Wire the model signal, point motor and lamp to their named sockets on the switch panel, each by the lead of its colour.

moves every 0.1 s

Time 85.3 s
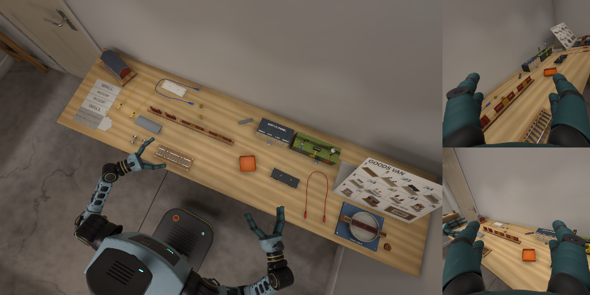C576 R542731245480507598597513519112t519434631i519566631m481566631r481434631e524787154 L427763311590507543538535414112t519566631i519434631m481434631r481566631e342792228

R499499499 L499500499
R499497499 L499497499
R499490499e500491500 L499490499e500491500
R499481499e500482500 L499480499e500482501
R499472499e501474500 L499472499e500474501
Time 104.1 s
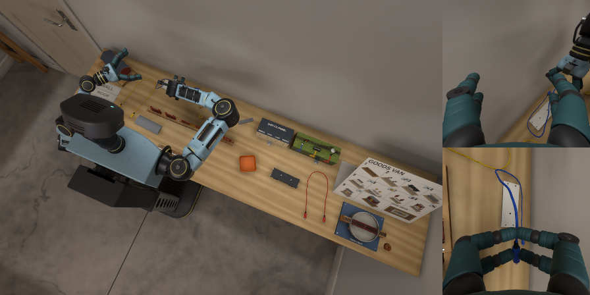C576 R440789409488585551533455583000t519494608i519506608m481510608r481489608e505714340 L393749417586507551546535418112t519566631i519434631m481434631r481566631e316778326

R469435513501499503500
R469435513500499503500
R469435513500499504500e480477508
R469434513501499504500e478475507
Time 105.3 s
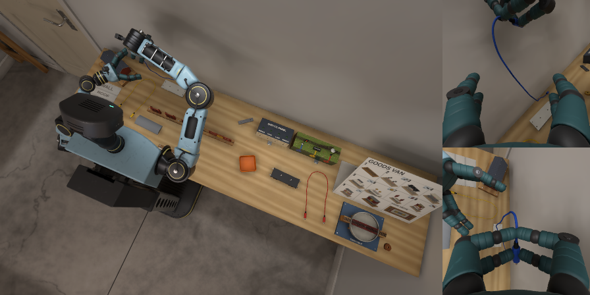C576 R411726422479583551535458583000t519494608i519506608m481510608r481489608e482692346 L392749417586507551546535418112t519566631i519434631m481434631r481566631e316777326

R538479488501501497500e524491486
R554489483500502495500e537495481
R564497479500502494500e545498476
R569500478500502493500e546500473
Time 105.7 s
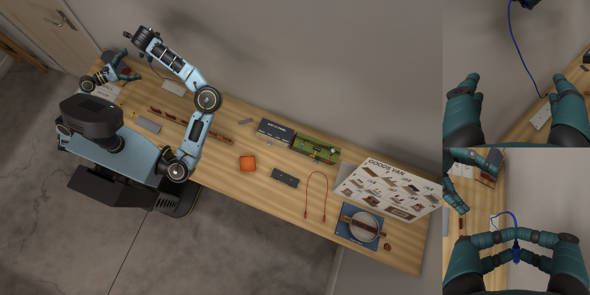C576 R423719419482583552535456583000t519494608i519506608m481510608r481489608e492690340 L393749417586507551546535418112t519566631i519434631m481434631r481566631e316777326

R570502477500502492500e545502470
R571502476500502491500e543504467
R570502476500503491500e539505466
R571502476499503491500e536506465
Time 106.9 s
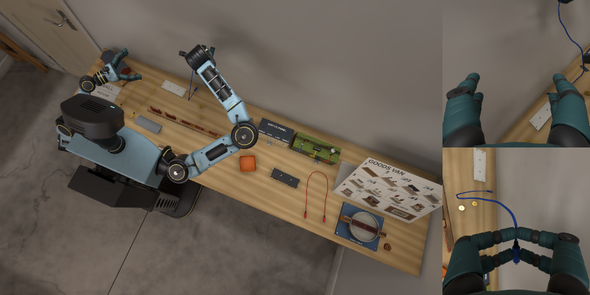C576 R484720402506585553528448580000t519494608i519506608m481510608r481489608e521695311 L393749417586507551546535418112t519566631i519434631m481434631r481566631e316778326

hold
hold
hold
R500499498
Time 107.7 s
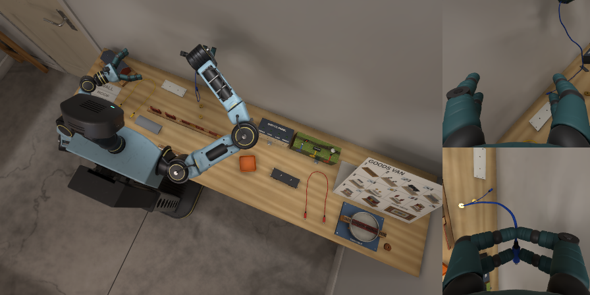C576 R485720401508585552528448581000t519494608i519506608m481510608r481489608e524695310 L393749417586507551546535418112t519566631i519434631m481434631r481566631e318778325

B501459500
B501450501
B501443501
B500439500
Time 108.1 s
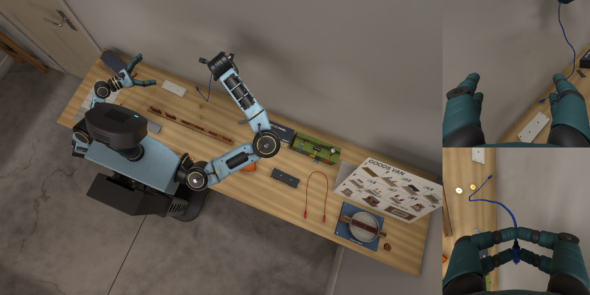C576 R506721393507585552528448581000t519494608i519506608m481510608r481489608e542695303 L414749409586507551546535418112t519566631i519434631m481434631r481566631e337778318

B500439500
B500442501
B501448501
B501456500
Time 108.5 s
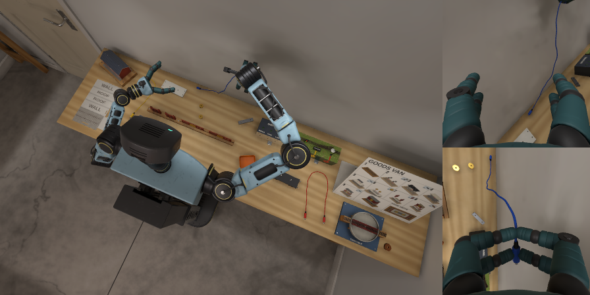C576 R529721383507585552528448581000t519494608i519506608m481510608r481489608e565695294 L437749399585507551546535419112t519566631i519434631m481434631r481566631e360778308

B501466500
B500478500
B500490500
R494498500
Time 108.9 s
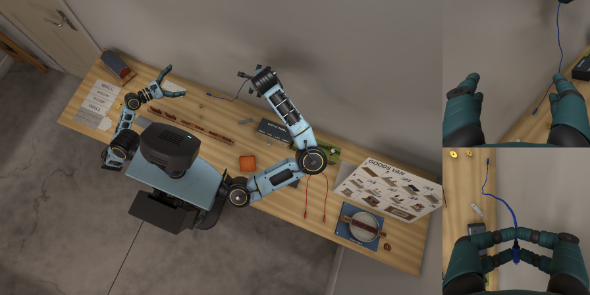C576 R539721380507585552528448581000t519494608i519506608m481510608r481489608e575695290 L447749395585507551546535419112t519566631i519434631m481434631r481566631e370778304

hold
hold
hold
hold
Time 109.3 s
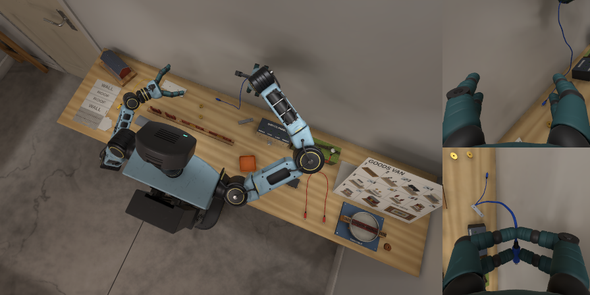C576 R537720380507585552528448581000t519494608i519506608m481510608r481489608e575695290 L445749396586507551546535418112t519566631i519434631m481434631r481566631e369778304

hold
hold
hold
hold
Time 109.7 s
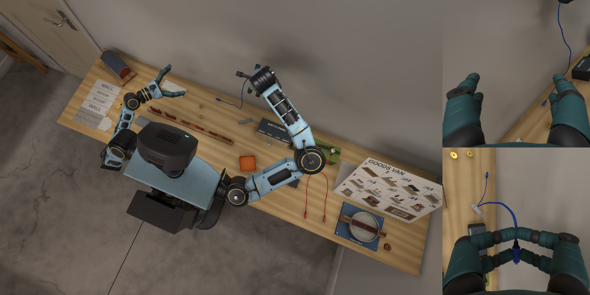C576 R538721380507585552528448581000t519494608i519506608m481510608r481489608e575695290 L446749395586507551546535418112t519566631i519434631m481434631r481566631e369778304

R498500493500498501500
R497501486499496502500
R494502473499491504500
R491504461499487506500
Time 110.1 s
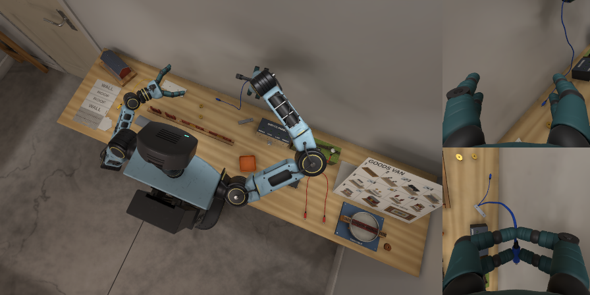C576 R537721377504586552525449582000t519494608i519506608m481510608r481489608e576696288 L446749396586507551546535418112t519566631i519434631m481434631r481566631e369778304

R488506448499483508500
R487510440499480509500
R492516440499478507500
R500523444500478504500
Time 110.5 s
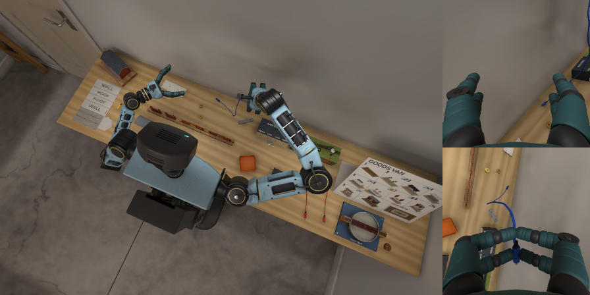C576 R533723361488585551514451586000t519494608i519506608m481510608r481489608e582704273 L446749395586507551546535418112t519566631i519434631m481434631r481566631e369778304

R512533454501479499500
R523541462502481495500
R532548470503483490500
R536552474502484486500
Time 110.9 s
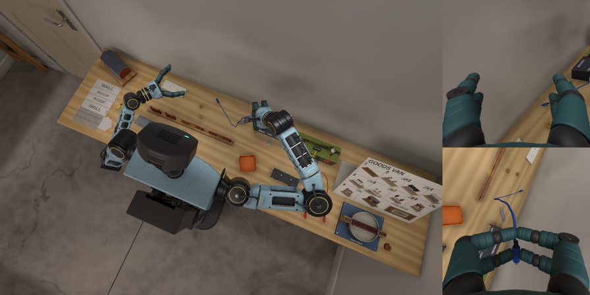C576 R539736346478585549491449585000t519494608i519506608m481510608r481489608e584714254 L446749395586507551546535418112t519566631i519434631m481434631r481566631e369778305

R538553476500484483500
R539553476498485482500
R539553477498485482500
R540553477498485483500
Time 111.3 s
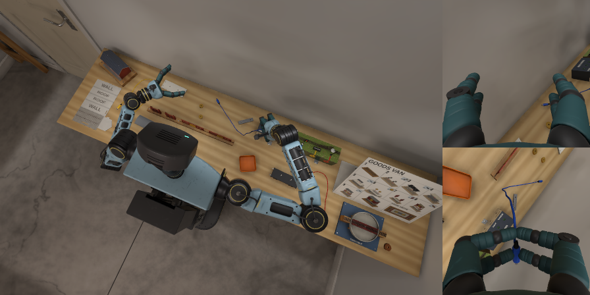C576 R553754339486588546467452581000t519494608i519506608m481510608r481489608e581719241 L446749395586507551546535418112t519566631i519434631m481434631r481566631e369778305

R541553477498485483500e487511471 Le500500500
R541553476499484483500
R542554477500484483500
R542554477500484484500
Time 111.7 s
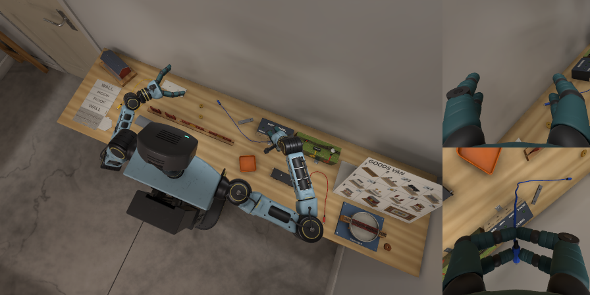C576 R567772331494590543444461573000t519494608i519506608m481510608r481489608e576722231 L446749395586507551546535418112t519566631i519434631m481434631r481566631e369778305

R542553477499484484500
R541551477497484485500
R539548478494485486500
R537545480490485489500
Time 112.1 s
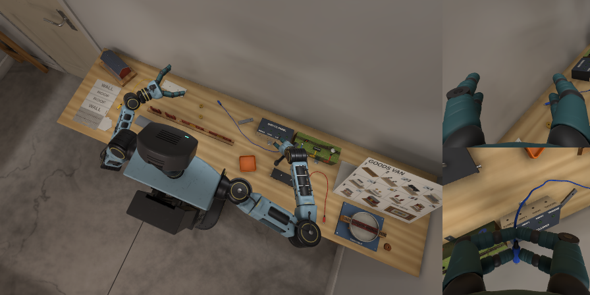C576 R581790324501591541426473562000t519494608i519506608m481510608r481489608e574722227 L446749395586507551546535418112t519566631i519434631m481434631r481566631e369778305

R534540481486486492500
R532536482482487494500
R531533482480487496500
R531532483480487498500
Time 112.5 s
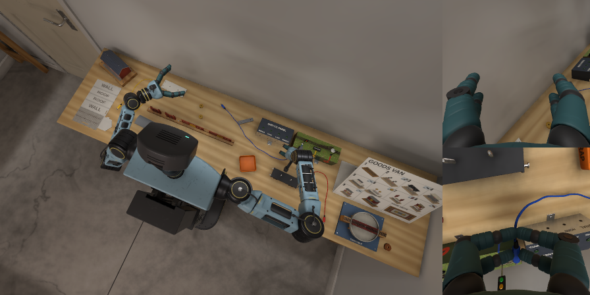C576 R592803318503597525415490552000t519495608i519506608m481510608r481489608e578722234 L446749395585507551546535418112t519566631i519434631m481434631r481566631e369778305

R529532484481488500500
R525531486482489501500
R518530490484491502500
R512526493487493502500
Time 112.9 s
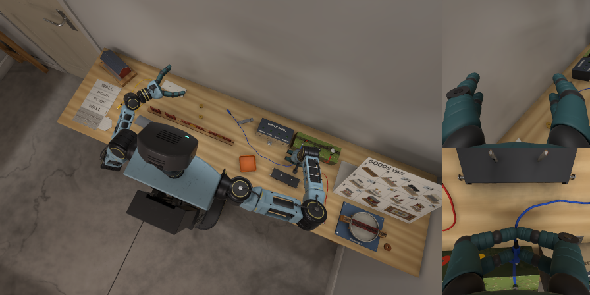C576 R600812313501600507410498543000t519495608i519506608m481510608r481489608e582724245 L446749395585507551546535418112t519566631i519434631m481434631r481566631e369778305

R506521497491496502500
R502514499495498501500
R500508499
R499503499
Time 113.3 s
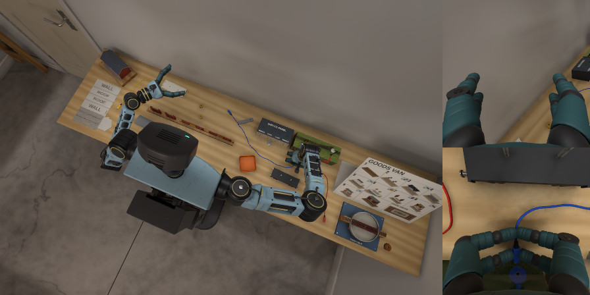C576 R603820312498600496408500538000t519495608i519506608m481510608r481489608e583725252 L446749395585507551546535418112t519566631i519434631m481434631r481566631e369778304

hold
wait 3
R499499500
R498499501
hold
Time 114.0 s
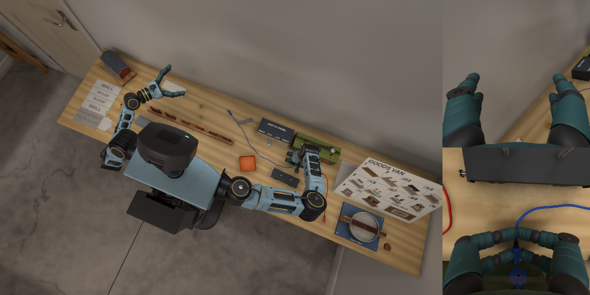C576 R603820312498600496408500539000t519495607i519506608m481510608r481489608e584726252 L446749395586507551546535418112t519566631i519434631m481434631r481566631e369778304

hold
hold
R499499499
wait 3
R500499502
R501499503
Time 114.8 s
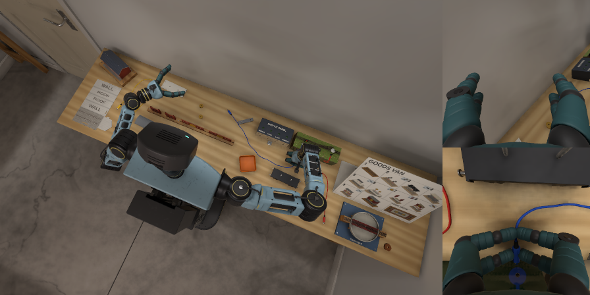C576 R603820312498600496408500539000t519495607i519506608m481510608r481489608e584726252 L446749395586507551546535418112t519566631i519434631m481434631r481566631e369778304

R501498505501500500500
R501498505
R501498506502500499500t500508494
R501499506
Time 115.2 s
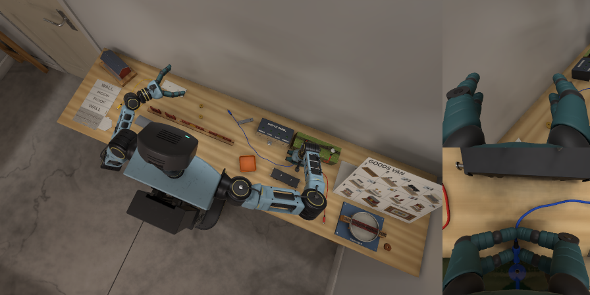C576 R603820314498600497408500539000t519495607i519506608m481510608r481489608e584726253 L446749395586507551546535418112t519566631i519434631m481434631r481566631e369778304

R501499506
R501499505501500499500
R501499505
R501499505
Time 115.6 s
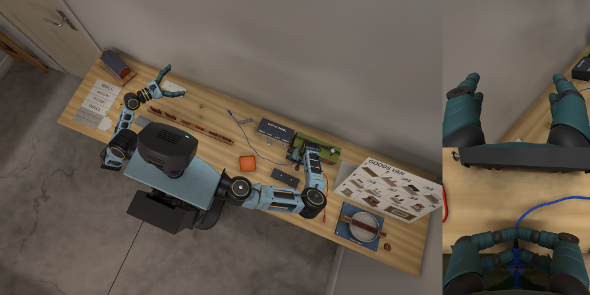C576 R604820316499600498408500539000t519495607i519506609m481510608r481489608e584726254 L446749395586507551546535418112t519566631i519434631m481434631r481566631e369778304

R502499506501500500500e502497508
R502499506e501497507
R502499506
R502499506
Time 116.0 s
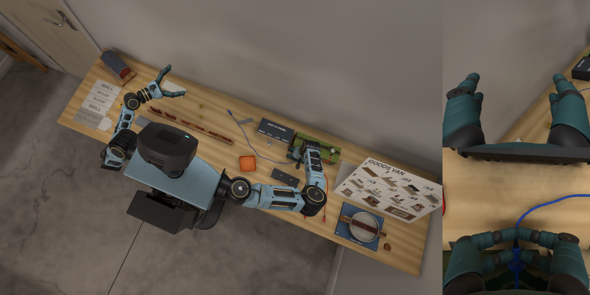C576 R605820318499600499408500539000t519495607i519506609m481510608r481490608e584725257 L446749395585507551546535418112t519566631i519434631m481434631r481566631e369778304

R502499507
R503499508
R503499509
R503499509
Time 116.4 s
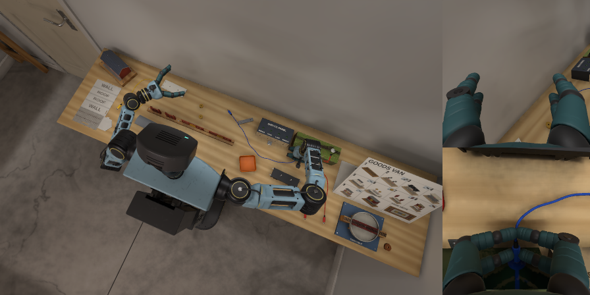C576 R605820320499600499408500539000t519495607i519506609m481510608r481490608e584726258 L446749395586507551546535418112t519566631i519434631m481434631r481566631e369778305

R503499509
hold
hold
R501499503
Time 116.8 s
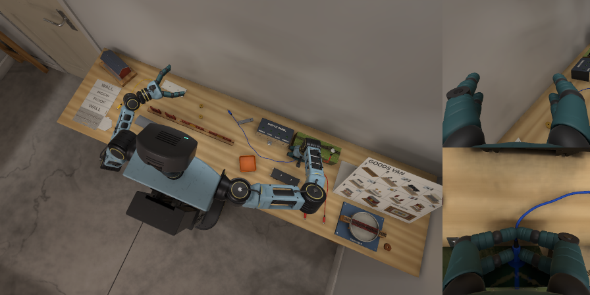C576 R606820320499600499408500539000t519495607i519506609m481511609r481490608e584726259 L446749395586507551546535419112t519566631i519434631m481434631r481566631e369778305

hold
R500499502
hold
hold
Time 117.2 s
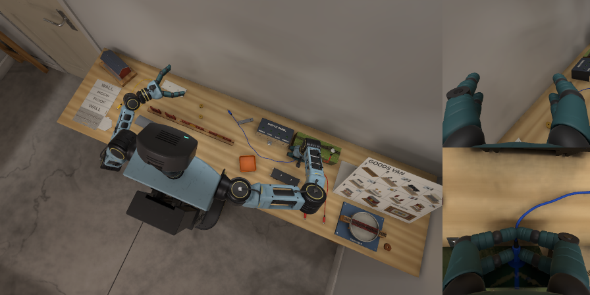C576 R606820320499600499408500539000t519495607i519506609m481511609r481490608e584726259 L446749395586507551546535419112t519566631i519434631m481434631r481566631e369778305

hold
R499498500
R498498498i500487488
R498499497t500504496i500492492m500490492r500510492
Rt500496499i500501497m500498497r500502497
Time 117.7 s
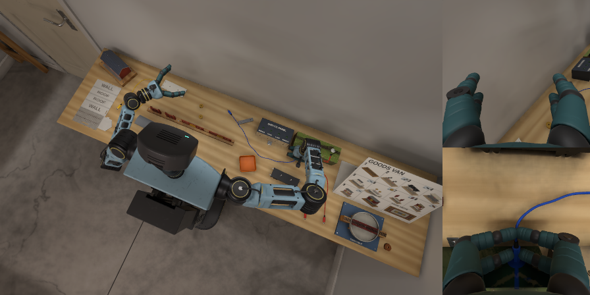C576 R605820320499600499408500539000t519495607i519506609m481510609r481490609e584726258 L446749395585507551546535418112t519566631i519434631m481434631r481566631e369778305

Rt500491501i500509500m500504500r500496500
Rt500490502i500510501m500505500r500495500
Rm500505501r500495501
R499499499t500497501
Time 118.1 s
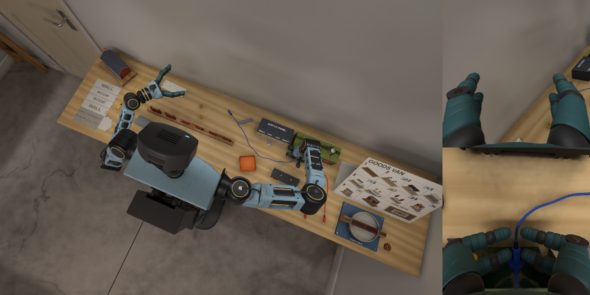C576 R605820320499600499408500539011t519486608i519513608m481514609r481486609e584726258 L446749395585507551546535418112t519566631i519434631m481434631r481566631e369778304

Rm500501500r500499500
R499498500t500497500i500503500m500503500r500497500
R499495500500500499500m500502500r500498500
R499490500501500498500
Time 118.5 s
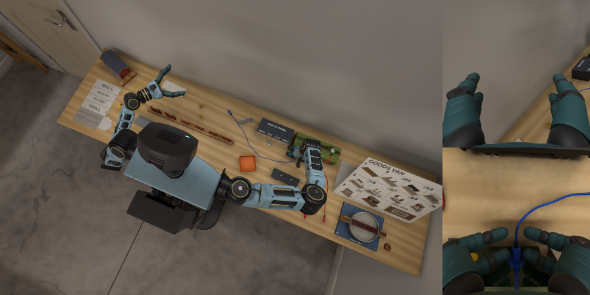C576 R605819320500600499408500539020t519482609i519518609m481518609r481482609e584726258 L446749395586507551546535418112t519566631i519434631m481434631r481566631e369778305

R495482500502498495500
R490474500503496492500
R482468502505494489500
R475467504507491487500
